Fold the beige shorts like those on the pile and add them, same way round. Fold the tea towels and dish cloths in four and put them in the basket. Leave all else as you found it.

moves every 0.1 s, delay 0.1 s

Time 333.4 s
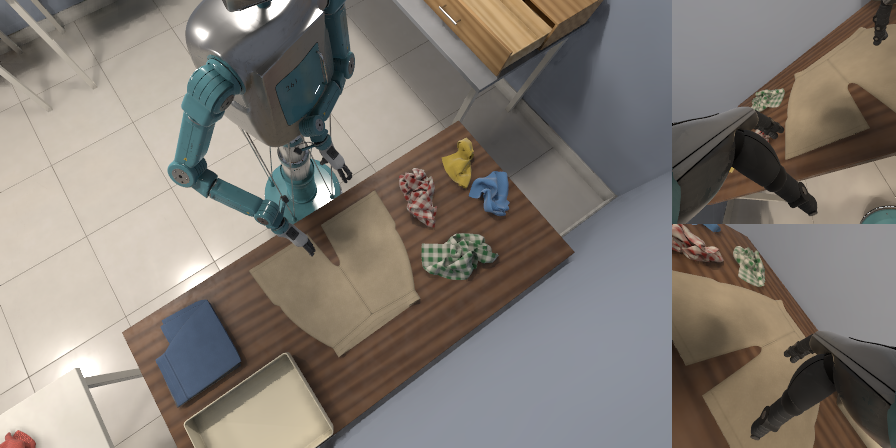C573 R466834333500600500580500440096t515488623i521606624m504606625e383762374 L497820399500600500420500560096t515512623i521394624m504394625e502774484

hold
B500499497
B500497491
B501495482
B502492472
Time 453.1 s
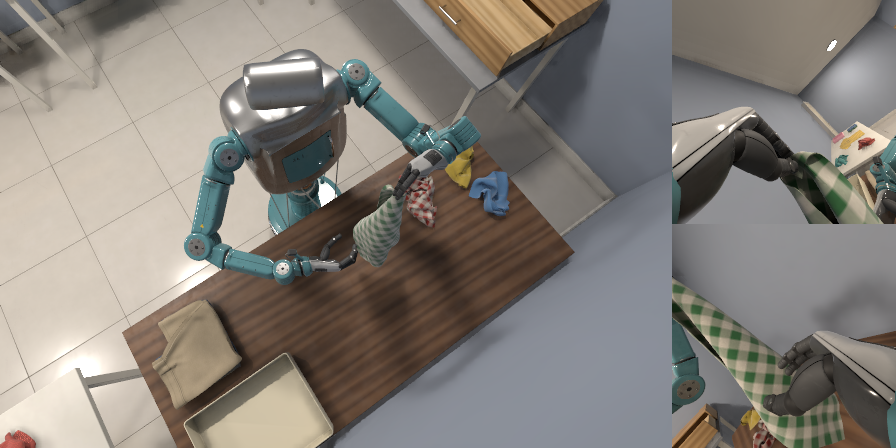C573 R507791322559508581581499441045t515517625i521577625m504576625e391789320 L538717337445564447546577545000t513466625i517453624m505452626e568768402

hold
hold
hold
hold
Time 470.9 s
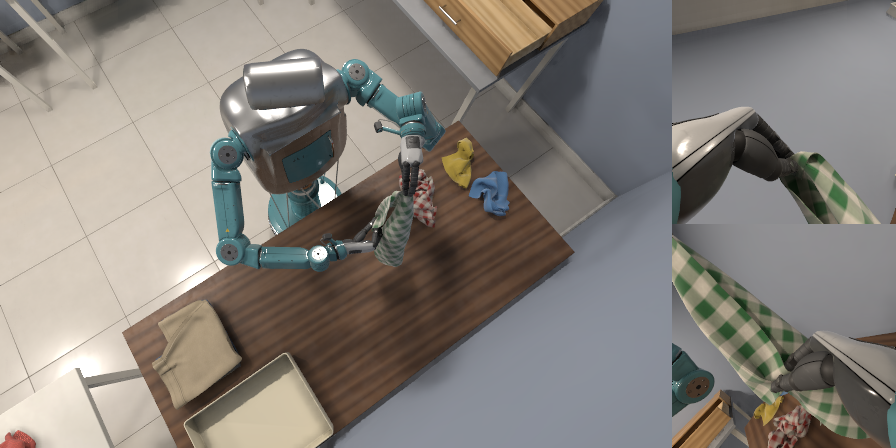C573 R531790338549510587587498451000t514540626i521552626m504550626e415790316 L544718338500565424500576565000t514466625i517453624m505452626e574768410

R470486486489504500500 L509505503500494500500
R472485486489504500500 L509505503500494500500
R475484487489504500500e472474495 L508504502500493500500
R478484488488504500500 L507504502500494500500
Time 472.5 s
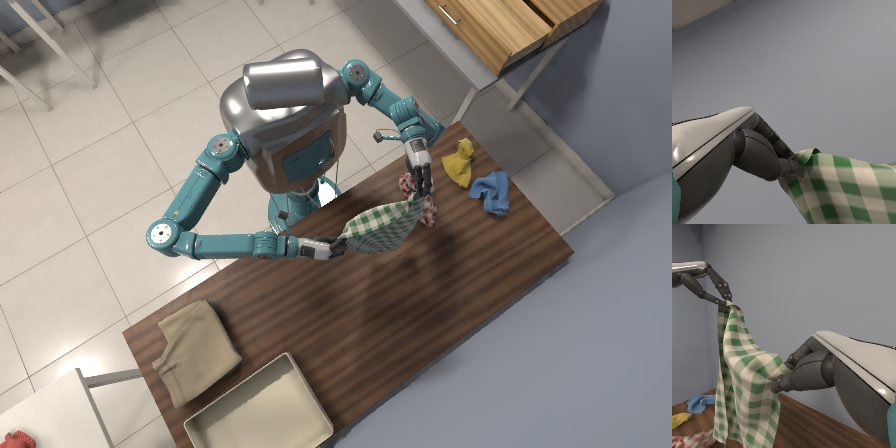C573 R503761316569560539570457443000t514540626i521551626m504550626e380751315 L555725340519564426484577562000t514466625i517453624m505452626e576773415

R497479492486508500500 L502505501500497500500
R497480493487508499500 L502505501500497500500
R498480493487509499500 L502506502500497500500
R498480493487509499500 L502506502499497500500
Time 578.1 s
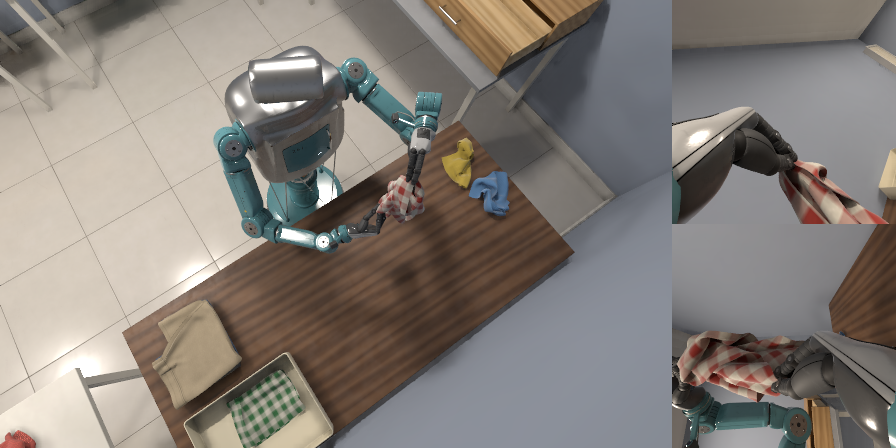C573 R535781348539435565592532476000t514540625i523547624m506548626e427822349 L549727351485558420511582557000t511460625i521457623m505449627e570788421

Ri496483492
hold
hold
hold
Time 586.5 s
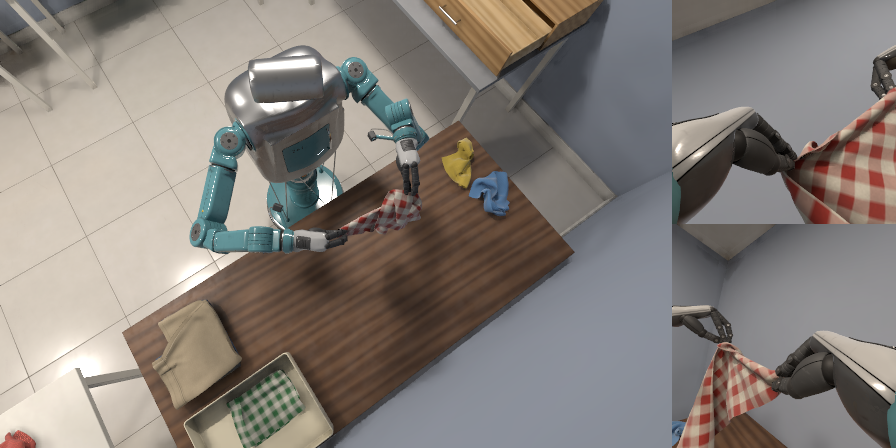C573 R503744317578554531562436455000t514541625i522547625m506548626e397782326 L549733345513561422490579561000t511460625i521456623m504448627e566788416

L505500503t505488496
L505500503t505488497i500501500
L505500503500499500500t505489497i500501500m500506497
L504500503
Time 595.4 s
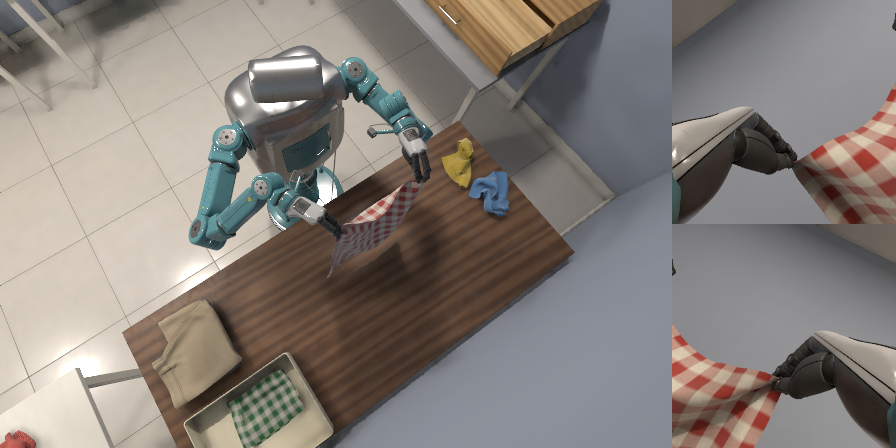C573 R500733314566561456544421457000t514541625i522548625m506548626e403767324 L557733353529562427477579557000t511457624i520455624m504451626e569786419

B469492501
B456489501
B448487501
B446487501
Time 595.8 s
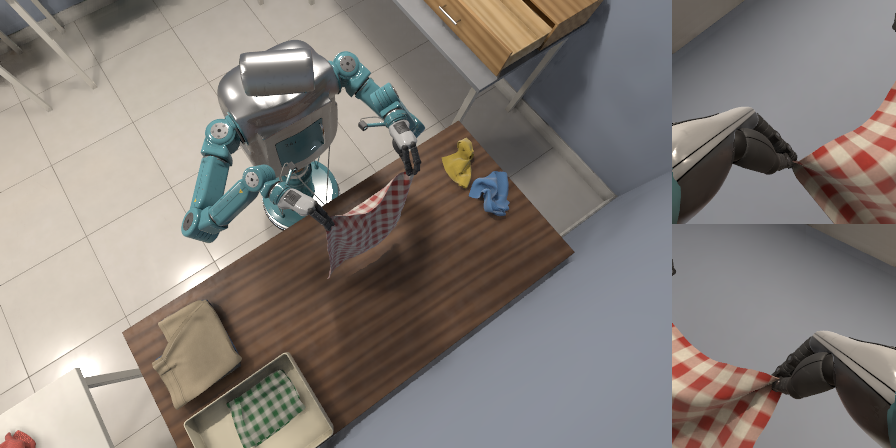C573 R491733322566561456544421458000t514541625i522548625m506548626e394767332 L548733361529562427477579557000t511457624i520455624m504451626e560786427

B451488501
B461490500
B474493500
B489497500
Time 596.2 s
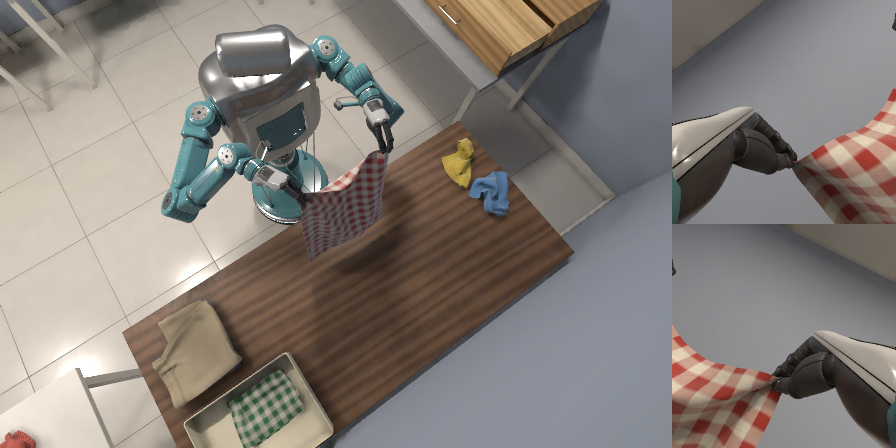C573 R475733338567560456544421458000t514541625i522548625m506548626e378767346 L531733377530562427477579557000t511457624i520455624m504451626e544786442

hold
hold
hold
hold
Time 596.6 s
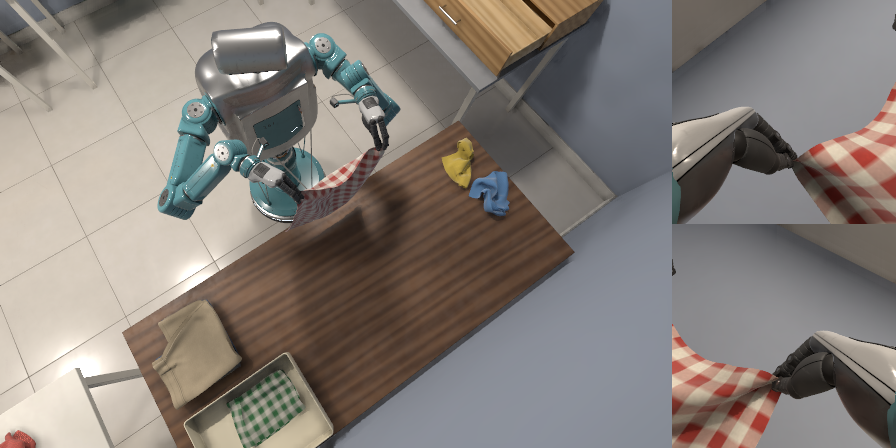C573 R473733339566561456544421458000t514541625i522548625m506548626e376767348 L530733378530562427476578557000t511457624i520455624m504451626e542786444

hold
hold
hold
hold
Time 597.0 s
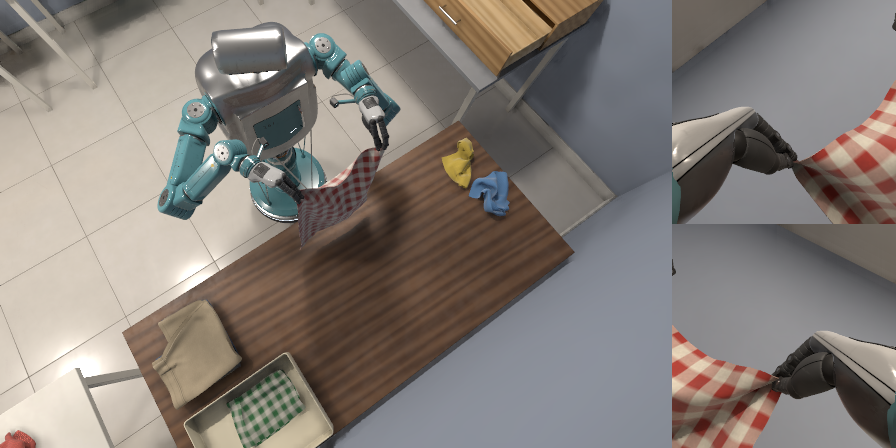C573 R473733339566561456544421458000t514541625i522548625m506548626e376767348 L530733378530562427477579557000t511457624i520455624m504451626e542786444

hold
hold
hold
hold
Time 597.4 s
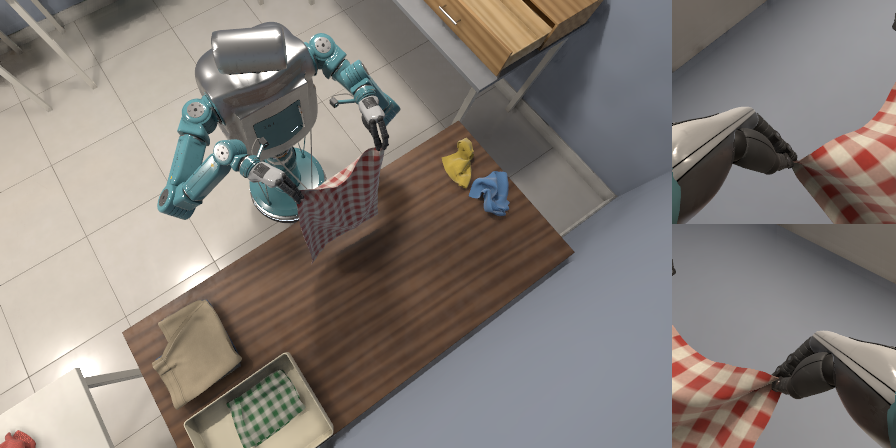C573 R473733339566561456544421458000t514541625i522548625m506548626e376767348 L530733378530562427477579557000t511457624i520455624m504451626e542786444

hold
hold
hold
hold
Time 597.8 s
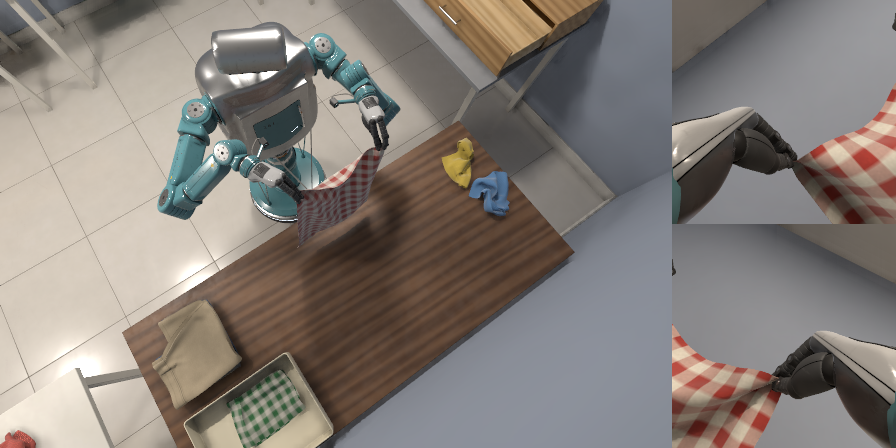C573 R473733339566561456544421458000t514541625i522548625m506548626e376767348 L530733378530562427477579557000t511457624i520455624m504451626e542786444

hold
hold
hold
hold
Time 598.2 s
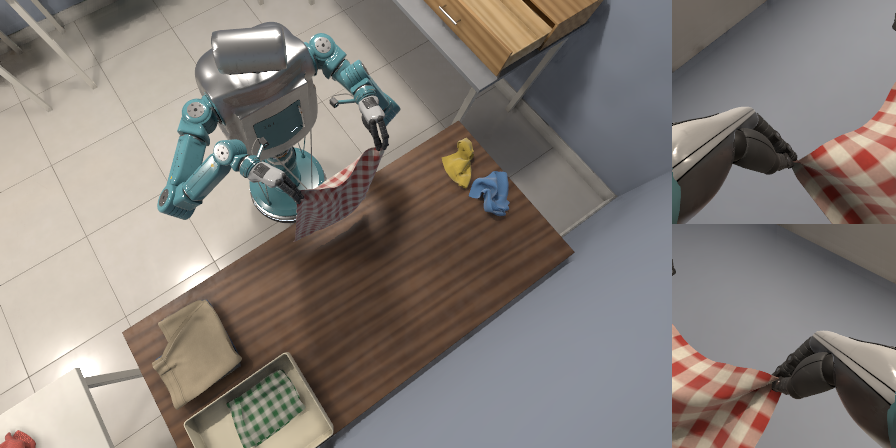C573 R473733339566561456544421458000t514541625i522548625m506548626e376767348 L530733378530562427477579557000t511457624i520455624m504451626e542786444

hold
hold
hold
hold
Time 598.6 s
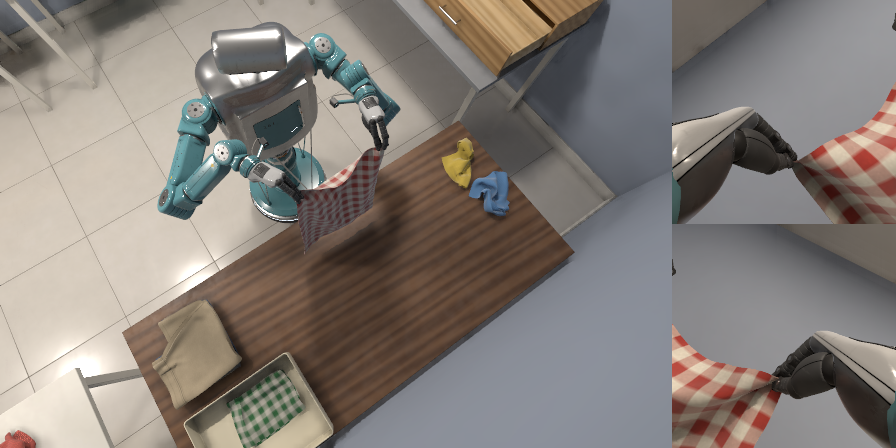C573 R473733339566561456544421458000t514541625i522548625m506548626e376767348 L530733378530562427477579557000t511457624i520455624m504451626e542786444

hold
hold
hold
hold
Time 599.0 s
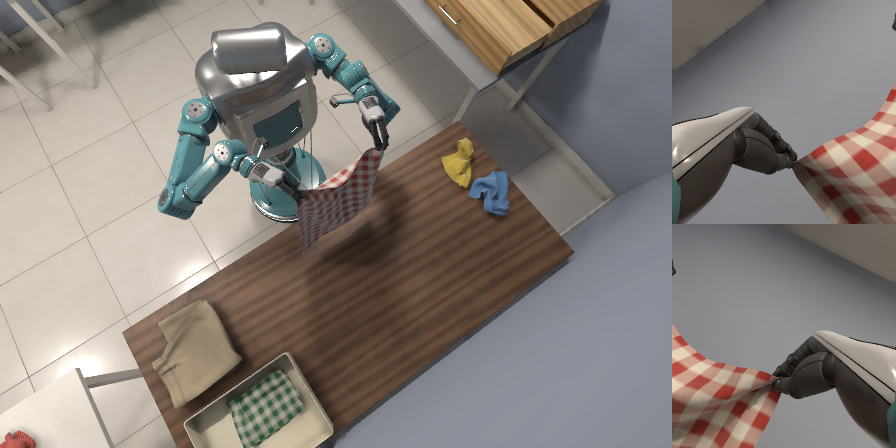C573 R473733339566561456544421458000t514541625i522548625m506548626e376767348 L530733378530562427477579557000t511457624i520455624m504451626e542786444

hold
hold
hold
hold
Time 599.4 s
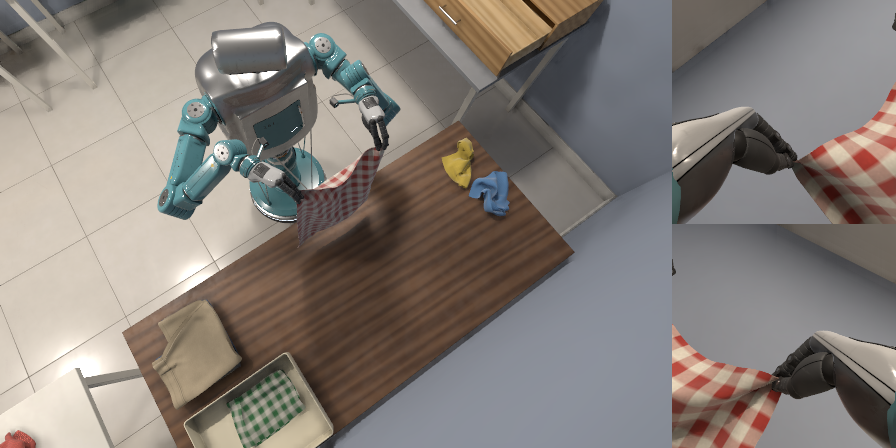C573 R473733339566561456544421458000t514541625i522548625m506549626e376767348 L530733378530562427477579557000t511457624i520455624m504451626e542786444

hold
hold
hold
hold
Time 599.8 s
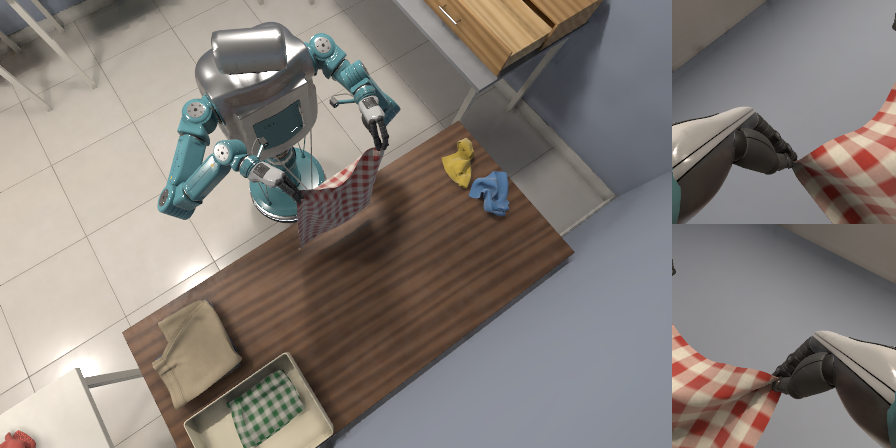C573 R473733339566561456544421458000t514541625i522548625m506549626e376767348 L530733378530562427477579557000t511457624i520455624m504451626e542786444

hold
hold
hold
hold
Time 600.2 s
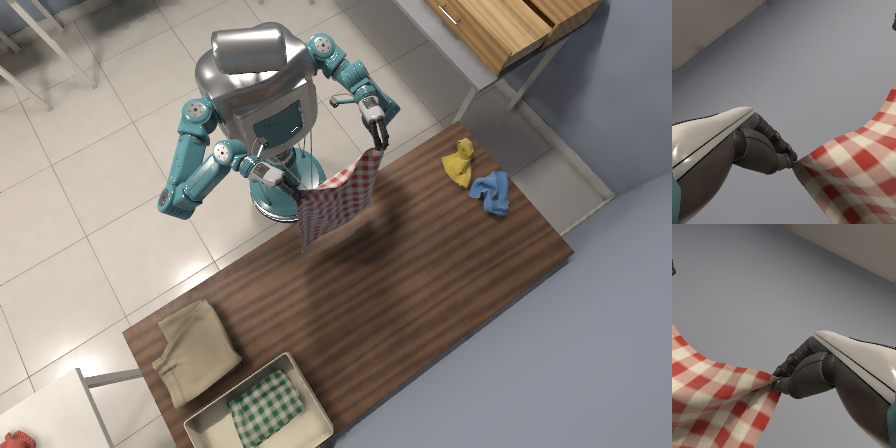C573 R473733339566561456544421458000t514541625i522548625m506549626e376767348 L530733378530562427477579557000t511457624i520455624m504451626e542786444

hold
hold
hold
hold
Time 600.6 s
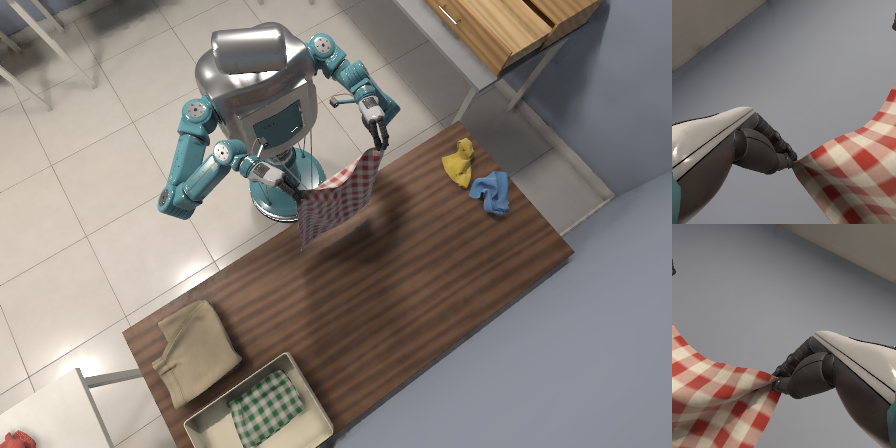C573 R473733339566561456544421458000t514541625i522548625m506549626e376767348 L530733378530562427477579557000t511457624i520455624m504451626e542786444

hold
hold
hold
hold
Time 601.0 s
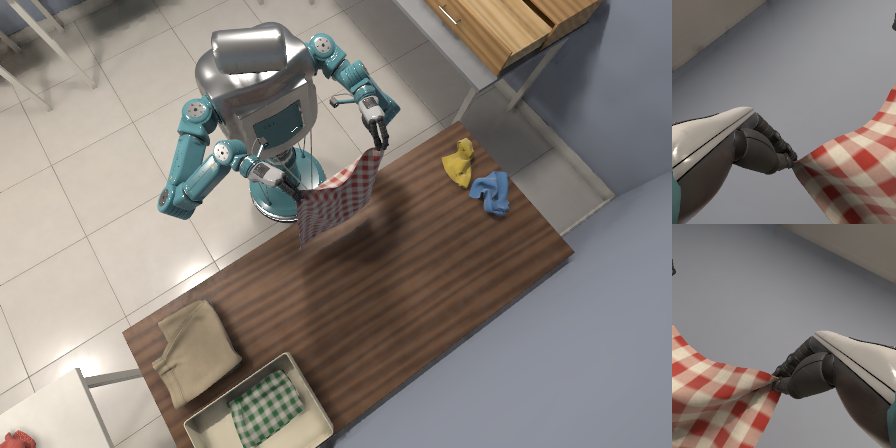C573 R473733339566561456544421458000t514541625i522548625m506549626e376767348 L530733378530562427477579557000t511457624i520455624m504451626e542786444

hold
hold
hold
hold
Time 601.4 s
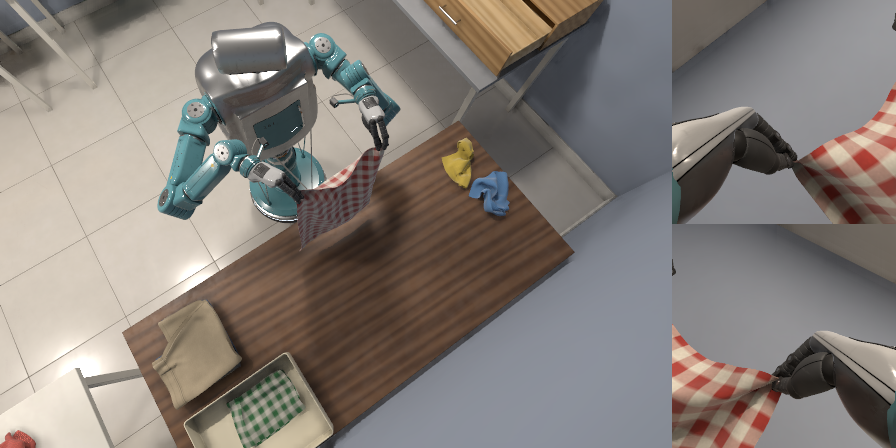C573 R473733339566561456544421458000t514541625i522548625m506549626e376767348 L530733378530562427477579557000t511457624i520455624m504451626e542786444

hold
R492505510 L495505511
R484510520501500501500 L490510523501500500500
R478515525 L487515530
R478519524501500502500 L487519530502500501500
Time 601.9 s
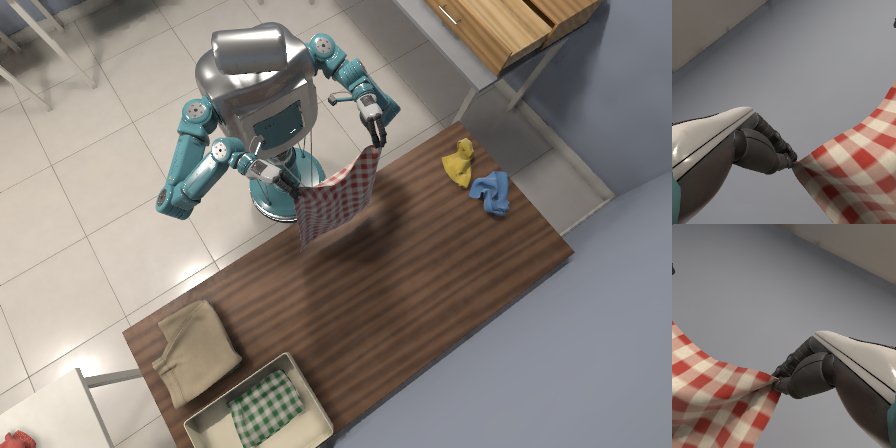C573 R471734342566561456544421458000t514541625i522548625m506549626e373768348 L529735381530562427477579557000t511457624i520455624m504451626e542787445

R484522517501501502500 L491522522
R492524509502501502500 L496523512502500501500
R500525498 L504525499
R507527488 L509527489
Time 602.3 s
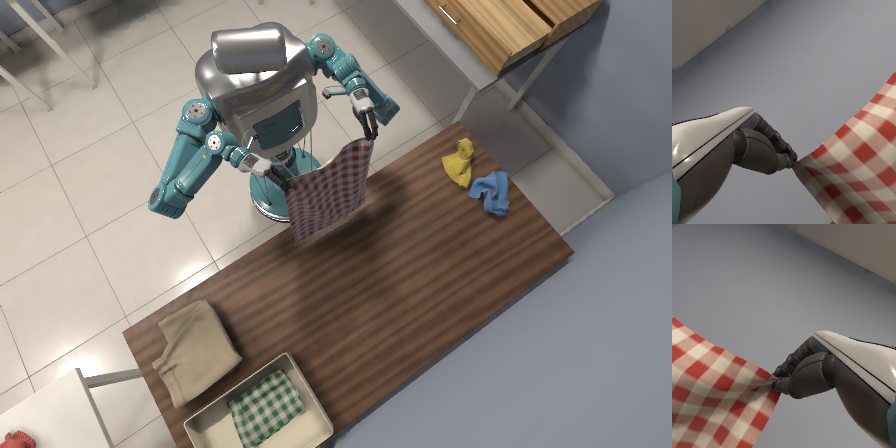C573 R463744351565563457546423456000t514541625i522548625m506549626e366771350 L524744392529564428476577559000t511457624i520455624m504451626e543793449

R513528479 L514528480
R516529475e497517503 L517529475
R517528474 L518528474
R517527475500500501500 L517527475
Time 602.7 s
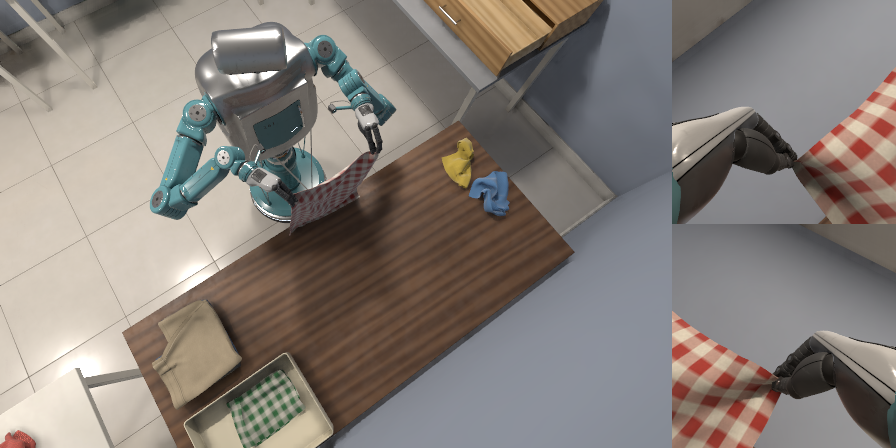C573 R468756343564564457546423455000t514541625i522548625m506549626e364779351 L529756385529564429476577560000t511457624i520455624m504451626e541805457

R517525476 L516525476501499500500
R516524476 L516524476
R516523475501500500500 L516523476501500501500
R516523475501500501500 L517524475
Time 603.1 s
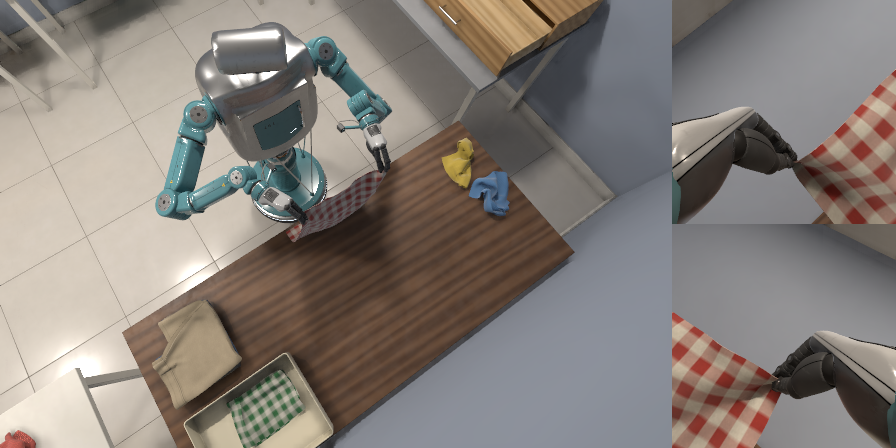C573 R475767333564564458547424455000t514541625i522548625m506549626e367785352 L536766375529565430475576561000t511457624i520455624m504451626e539812461

R517523475 L517523475
R517523475500500501500 L516523475500500500500
R516524476501500501500e511507501 L516523476501500500500
R516524476e512505500 L516524477
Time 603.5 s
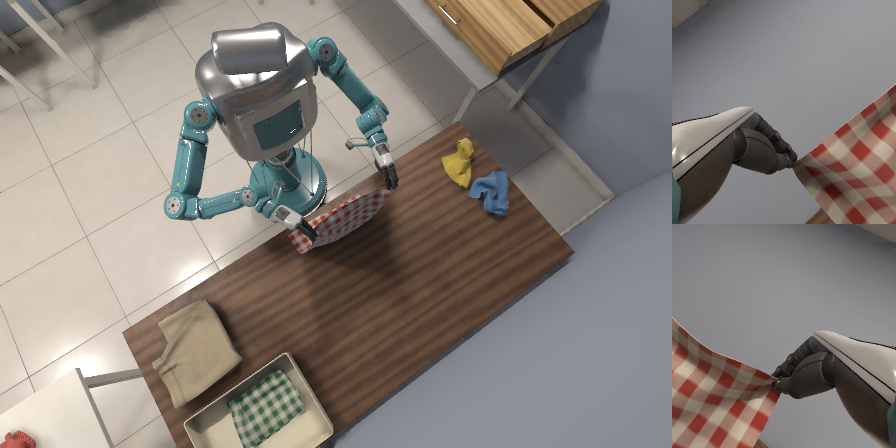C573 R482776322563566459548425454000t515541625i523548625m506549626e371790353 L543776364528566431475575561000t511457624i520455624m504451626e536815462

R515524476e513508501 L516524477501500501500
R516525477501500501500 L516525477501500501500
R515525477 L515524477
R515525478501500501500 L515526477501500500500
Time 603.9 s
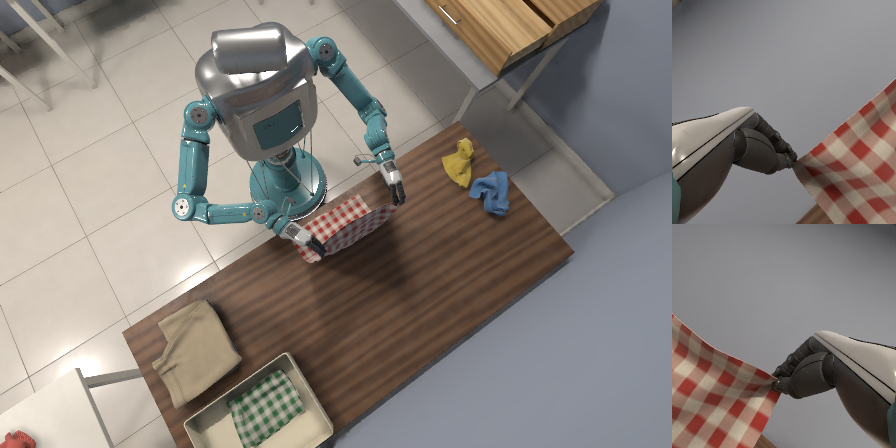C573 R489787312562567460549426453000t515541625i523548625m506549626e377793353 L550787354528568432474573563000t511457624i520455624m504451626e535815461

R515525478 L515526477
R515525477 L515525477501500501500
R515526477501501501500 L515525478
R515526478 L515525478501500500500
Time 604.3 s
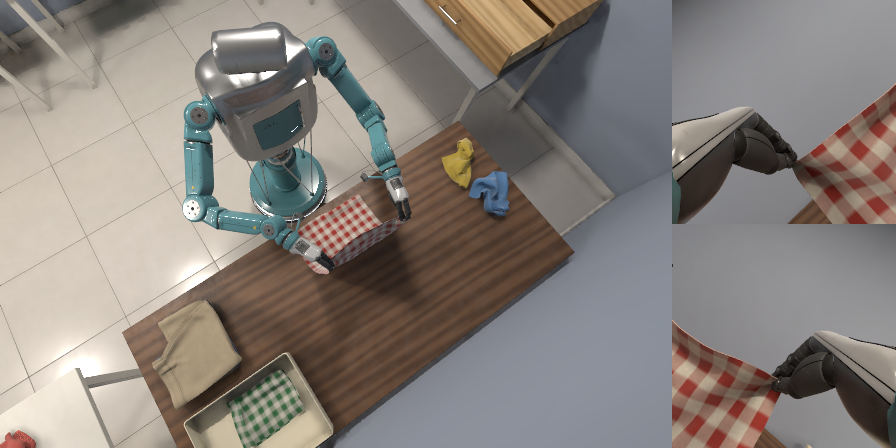C573 R495798303562568460550427453000t515541625i523548625m506549626e385796354 L557798344527569433474572564000t511457624i520455624m504451626e533815457

R515525478501500501500 L515527479501500500500
R514526479 L515526479501499501500
R511521482 L511521483
R508516488500500501500 L508515488501500500500
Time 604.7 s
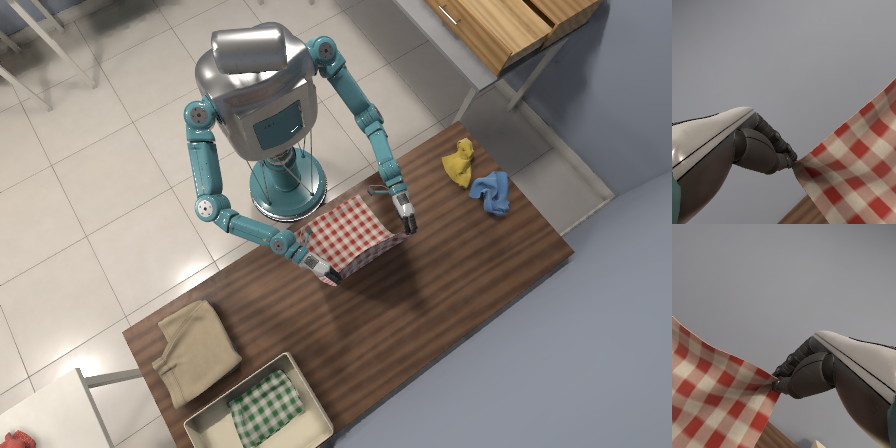C573 R501809293561570462551429451000t515541625i523548625m506549626e395797355 L563809335527570434473571565000t511457624i520455624m504451626e531812451

R504507494 L504508494
hold
hold
hold
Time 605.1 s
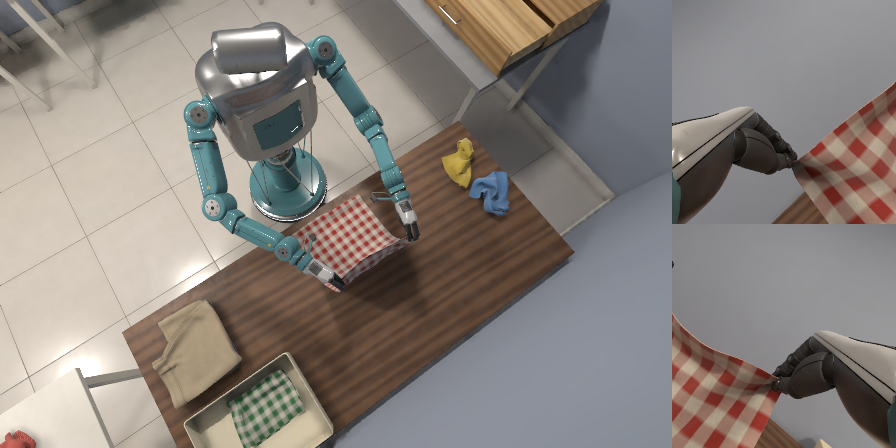C573 R504813290560570462551429451000t515541625i523548625m506549626e399797355 L565813332527571435474571566000t511457624i520455624m504451626e530810448

hold
hold
hold
hold
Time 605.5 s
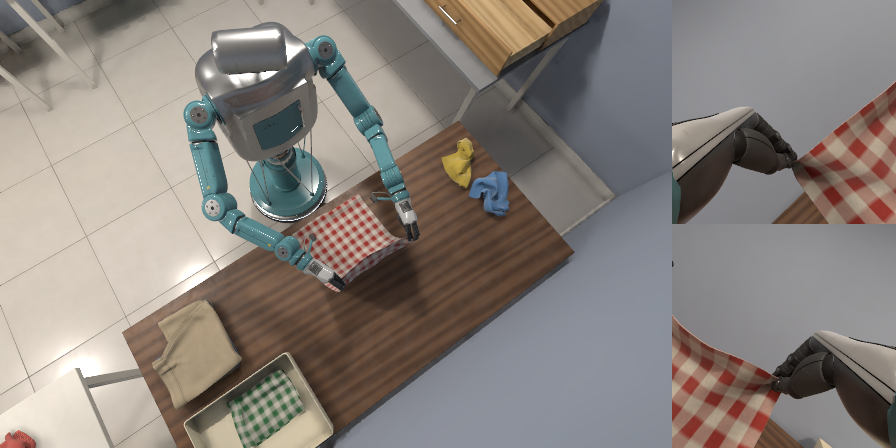C573 R504813290560570462551429451000t515541625i523548625m506549626e399797355 L565813332527571435473570566000t511457624i520455624m504451626e530810448

hold
hold
hold
hold
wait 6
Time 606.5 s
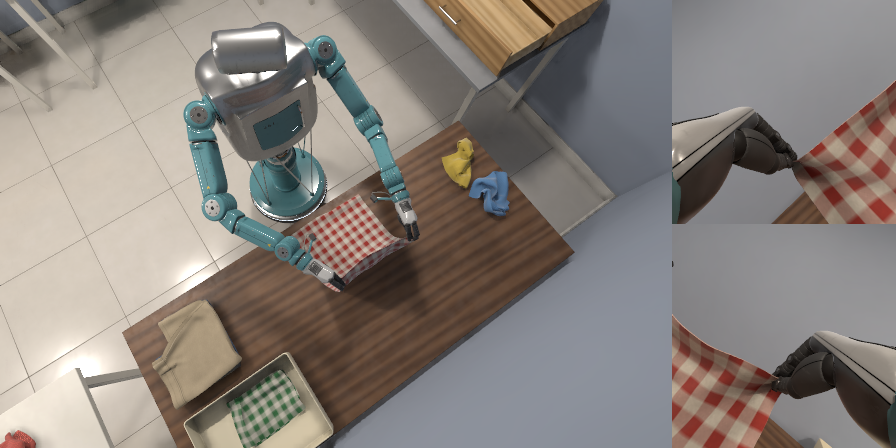C573 R504813290560570462551429451000t515541625i523548625m506549626e399797355 L565813332527571435473570566000t511457624i520455624m504451626e530810448

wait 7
B506500500
B520500499
B535500499
B546500499
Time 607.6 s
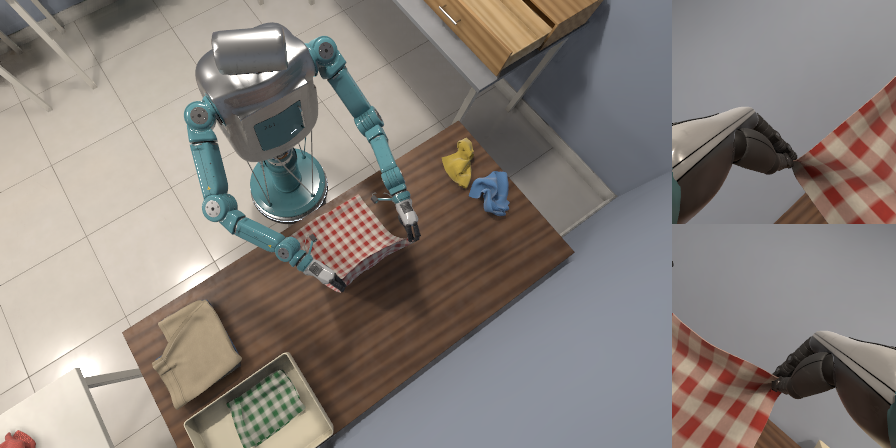C573 R505812288560570461551429451000t515541625i523548625m506549626e401797352 L566812330527571434474571566000t511457624i520455624m504451626e532810446

B549500499
B544500498
B532500499
B515500500
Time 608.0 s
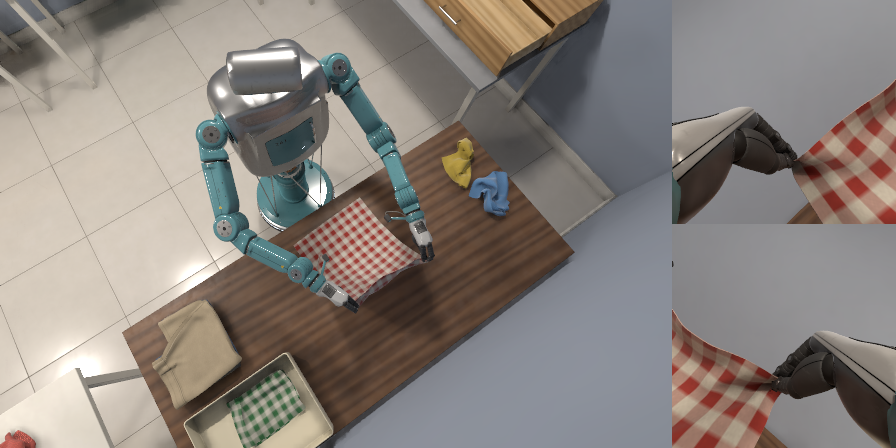C573 R515813272560570461551429451000t515541625i523548625m506549626e411797336 L577813314526571435474570566000t511457624i520455624m504451626e543810429

hold
hold
hold
hold
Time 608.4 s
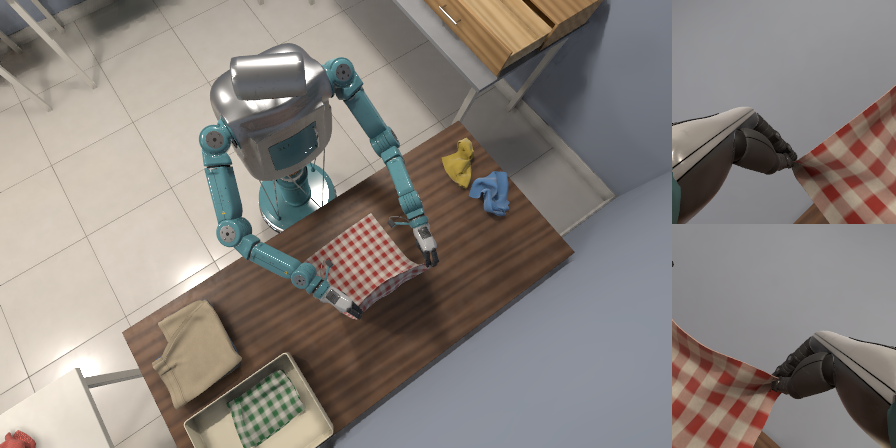C573 R518812268560570461551429451000t515541625i523548625m506549626e413797333 L579812309526571434474571566000t511457624i520455624m504451626e545810425

hold
hold
hold
hold
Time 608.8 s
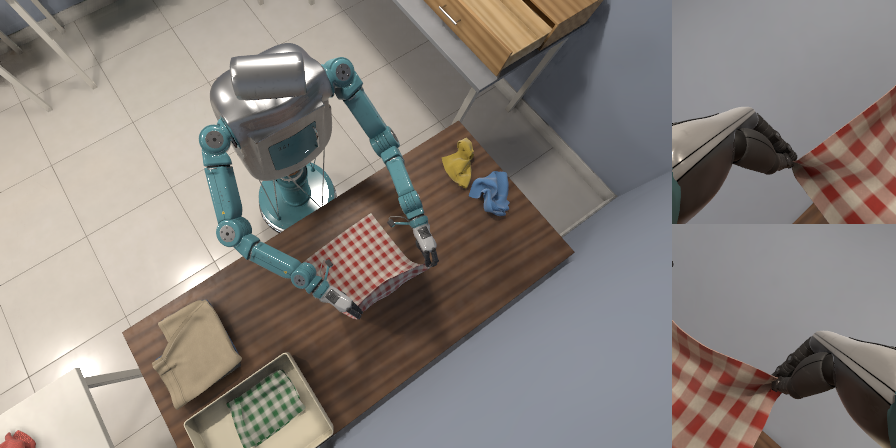C573 R518813268560570461551429451000t515541625i523548625m506549626e413797333 L580813309526571435474571566000t511457624i520455624m504451626e545810426

hold
hold
R495501506 L495501507
R490503513500499500500 L489503515500499500500
